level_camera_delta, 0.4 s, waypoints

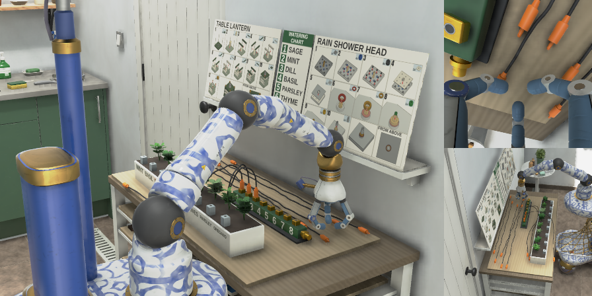R 304 730 1504, 5 100 0, 89 -4 45, 30, tips 0 -23 133, 19 11 133, -20 12 132. Base. Camera 1623, 0 31 95, 100 0 0

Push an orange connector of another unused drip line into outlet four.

R485501494481472509499t500500500i500500499m500500500 B500500500
